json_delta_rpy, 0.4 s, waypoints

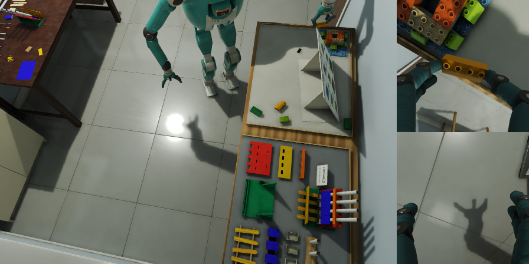R 72 -418 340, 0 -1 -100, 1 100 -1, 126, tips 0 -75 146, 12 74 147, -12 74 147. L 375 538 891, -7 6 -100, 4 -100 -6, 62, tips 0 38 145, 12 -36 150, -12 -46 147. Base. Camera 1446 -428 2304, -41 4 -91, 31 95 -10

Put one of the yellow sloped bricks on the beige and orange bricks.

{"right": {"position": {"x": 0.1, "y": -0.1, "z": 0.0}, "index": {"index_x": 0.0, "index_y": -0.1, "index_z": 0.0}, "middle": {"middle_x": 0.0, "middle_y": -0.1, "middle_z": 0.0}}, "left": {"position": {"x": 54.2, "y": 86.7, "z": -13.5}, "rotation": {"roll": 1.3, "pitch": -0.4, "yaw": -19.0}, "grip": 0.38, "thumb": {"thumb_x": 0.0, "thumb_y": -14.8, "thumb_z": -2.6}, "index": {"index_x": 0.0, "index_y": 18.5, "index_z": -3.9}, "middle": {"middle_x": 0.0, "middle_y": -0.1, "middle_z": 0.0}}}
